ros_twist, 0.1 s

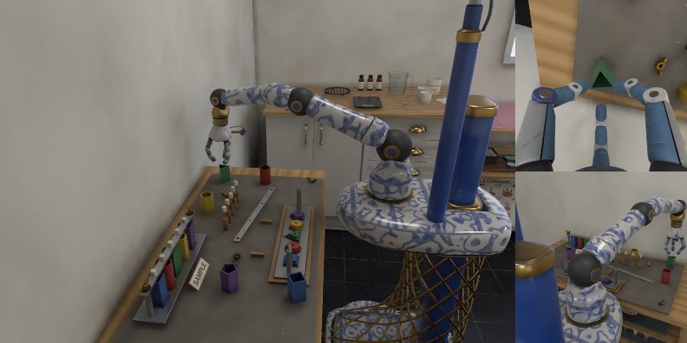R 695 -177 999, 7 -2 -100, 26 97 0, 41, tips 0 -29 147, 25 14 146, -25 14 146. Base. Camera 271 1263 1681, 17 -88 -45, -98 -17 -4

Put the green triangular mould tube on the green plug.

twist: {linear: {x: 0.000, y: 0.000, z: 0.000}, angular: {x: 0.00, y: 0.00, z: 0.00}}
gripper: {position: 0.041}
thumb: {thumb_x: 0.000, thumb_y: 0.000, thumb_z: 0.000}
index: {index_x: 0.000, index_y: 0.000, index_z: 0.000}
middle: {middle_x: 0.000, middle_y: 0.000, middle_z: 0.000}
cmd_vel: {linear: {x: 0.000, y: 0.000}, angular: {z: 0.00}}
